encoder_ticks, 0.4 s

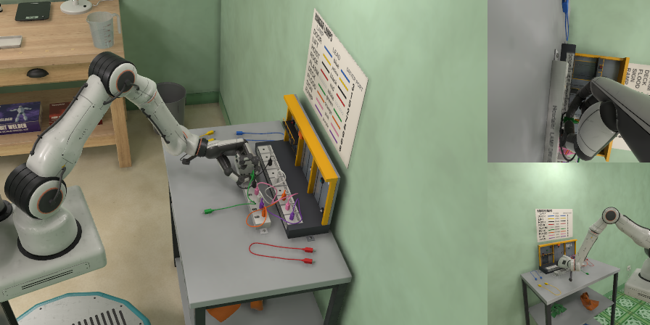R joints -24 47 106 84 -71 -68, 731 49 842, 33 -81 -48, 94 27 19, 0, tips 22 53 153, 27 80 157, 9 64 89, -15 61 79, -31 60 72. Torso joints 510. Base. Camera 66 -1074 2033, 37 66 -65, 89 -45 4
1769,2584,3255,3008,1238,1273,0,22,53,153,27,80,157,9,64,89,-15,61,79,-31,60,72,510,0,0,2048

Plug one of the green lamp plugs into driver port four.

1770,2600,3255,3002,1220,1304,0,27,72,144,30,59,145,9,64,89,-14,62,79,-31,60,71,510,0,0,2048
